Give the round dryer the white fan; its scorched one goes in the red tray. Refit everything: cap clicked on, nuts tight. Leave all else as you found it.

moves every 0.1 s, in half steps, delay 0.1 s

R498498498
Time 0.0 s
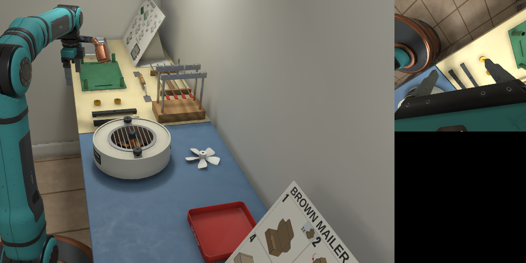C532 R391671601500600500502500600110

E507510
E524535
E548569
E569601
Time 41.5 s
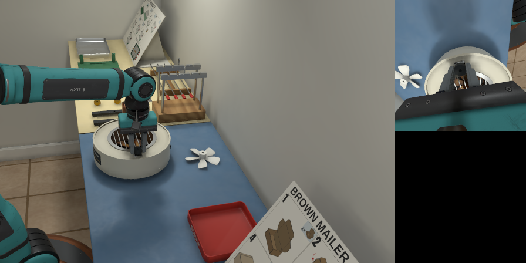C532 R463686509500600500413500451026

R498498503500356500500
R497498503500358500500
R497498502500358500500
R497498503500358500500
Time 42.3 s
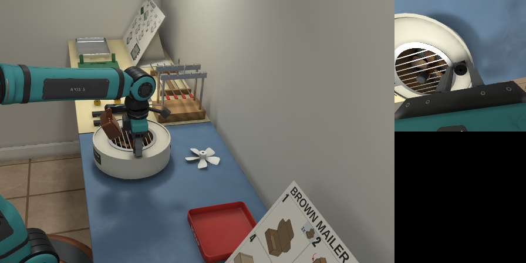C532 R463686510500600500518500402036

R500498500500636500500
R500498500502642500500
R498498500502642500500
R497498499502642499500
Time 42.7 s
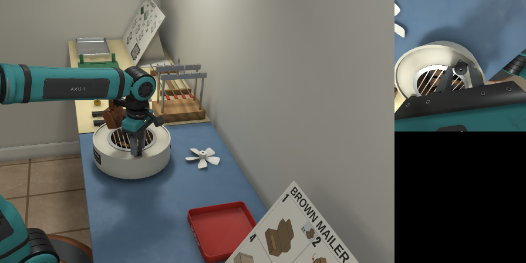C532 R463686510500600500442500418036

R497498500500642500500
R499498499500644500500
R498498499500644500500
R498498499501644498500
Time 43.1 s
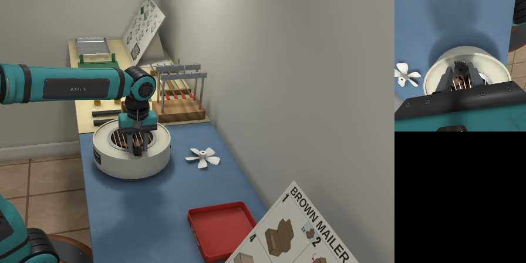C532 R463686510500600500401500488036

R498498500502642498500
R498498500502642500500
R498498501502642499500
R497498499500642500500
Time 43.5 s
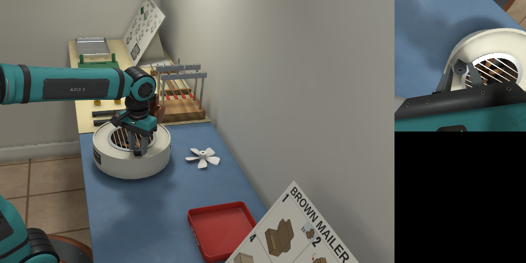C532 R463686510500600501424500565036

R497498500500642500500
R497498500500642500500
R497498501500642500500
R498498500500642500500
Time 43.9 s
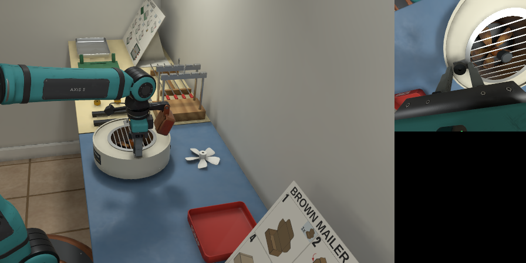C532 R463686510500600501496499600036

R498498500500644500500
R498498500500644500500
R498498501500642500500
R497498499500642500500
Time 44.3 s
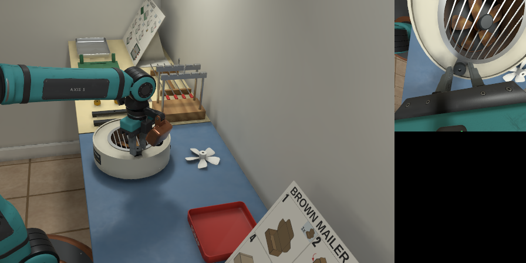C532 R463686510500600501571499570036

R497498500500642500500
R498500499500642500500
R498500499500642500500
R498498500500642500500
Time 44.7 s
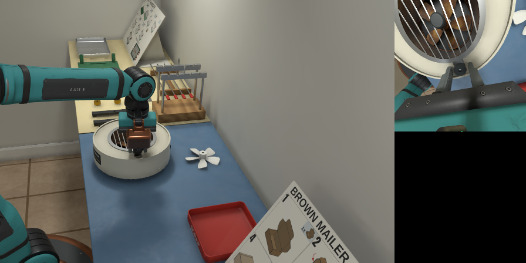C532 R463686510501600500600499496036

R498498500500636500500
R498498500500598502500
hold
hold
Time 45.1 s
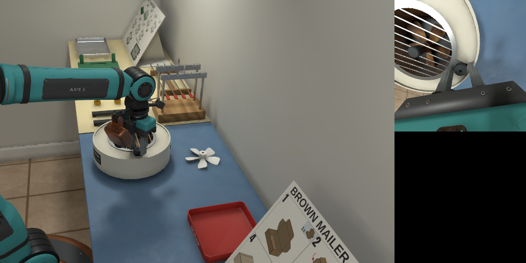C532 R463686510500600500579500438036

R497498500500504500500
hold
hold
hold
R499498498500454500481
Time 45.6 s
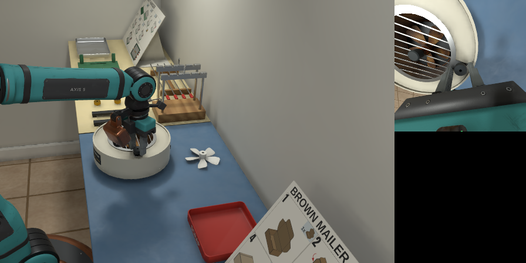C532 R463686510500600500577500437036

R499498498500408500500
R497498500500370500500
R498498501500358500500
R498498501500356500500
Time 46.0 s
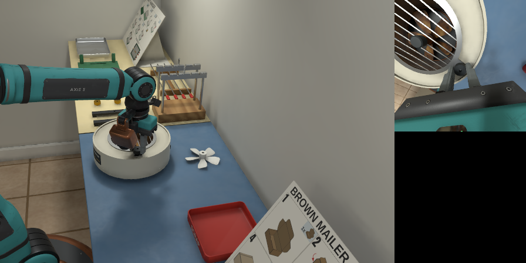C532 R463686510500600500598500482027

R498498500500358500500
R500498500500358500500
R500498500500358500500
R500498500500356500500
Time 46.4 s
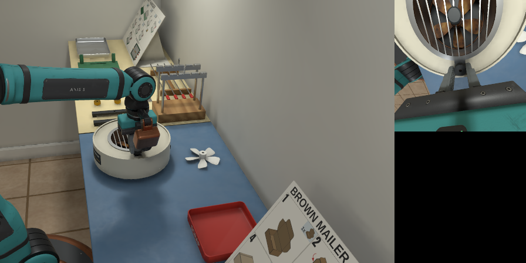C532 R463686510500600500580500560027

R500498500500358500500
R500498500499358498500
R500498500499358498500
R500498502500356498500
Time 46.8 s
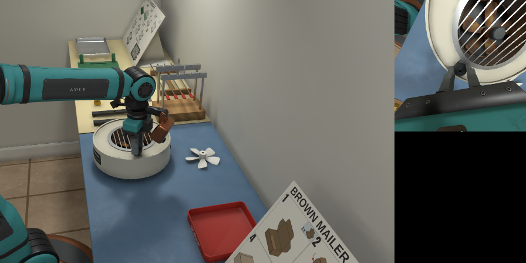C532 R463686510500600500510500600027

R500498502500356498500
R502498502500356500500
R501498503500358500500
R500498503500358500500
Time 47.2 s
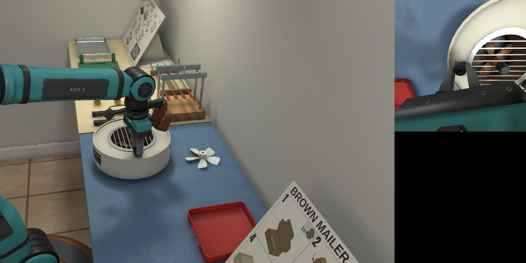C532 R463686509500600500433500574027

R500498503501358499500
R499498503502358499500
R499498503502358499500
R500498504500356500500
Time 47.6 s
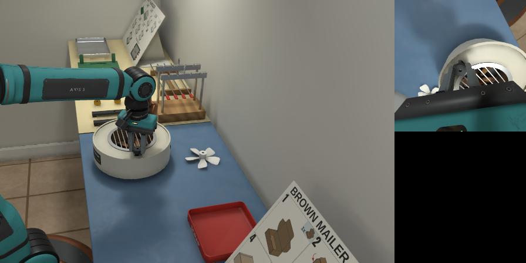C532 R463686509500600500400500501027

R500498504500356500500
R499498504500356500500
R498498503500358500500
R497498503500358500500
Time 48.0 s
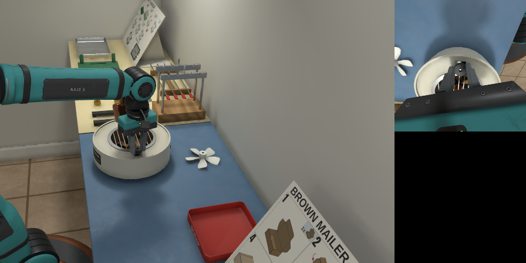C532 R463686509500600500432500427027

R497498502500358500500
R496498502500358500500
R499498502500372500510
R498498502500444500500
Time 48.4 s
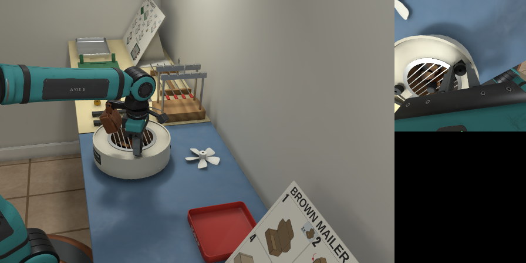C532 R463686510500600500508500400030

R498498502500528500500
R498498499500596500500
R498498500500622500500
R498498500500630500500
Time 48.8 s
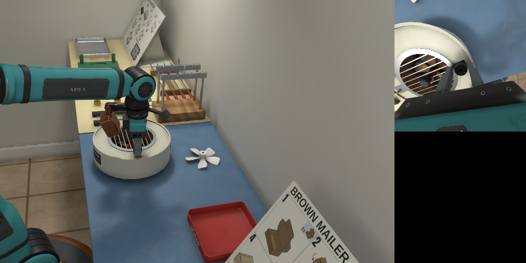C532 R463686510500600500495500400037

R498498500500630500500
R497498499502630499500
R497498499502628499500
R499498498502628499500
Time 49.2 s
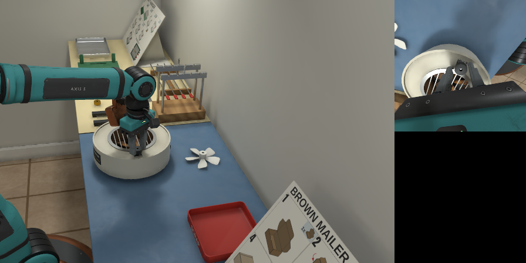C532 R463686510500600500428500431037

R498498499500630500500
R498498499500630500500
R498498499500630500500
R498498500502628500500
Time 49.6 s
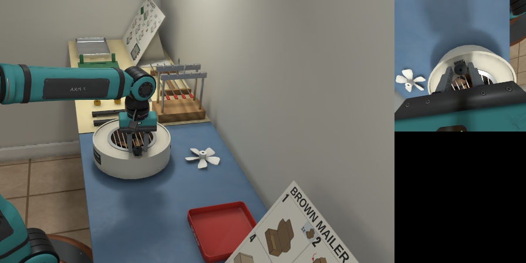C532 R463686510500600500400500499037

R498498500502630500500
R498498501502630499500
R497498499499630498500
R497498500499628498500
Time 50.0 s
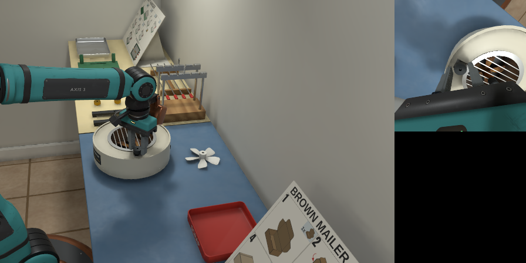C532 R463686510500600501426499567037

R497498500500628500500
R497498501500628500500
R497498501500616500480
R498498500500546500500
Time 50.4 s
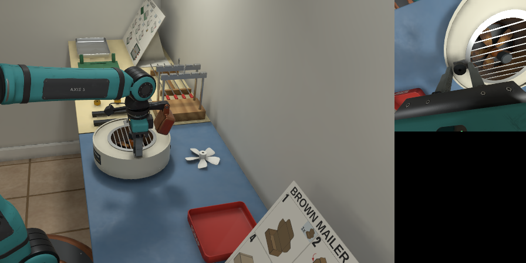C532 R463686510500600500491500600037

R498498500500466500500
R498496502500402500500
R498496502500378500500
R498496502500370500500
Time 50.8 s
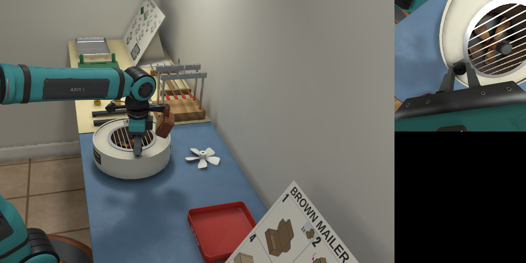C532 R463686510500600500476500597026

R497496501500368500500
R497496501500368500500
R497496500500370500500
R497496500500370500500
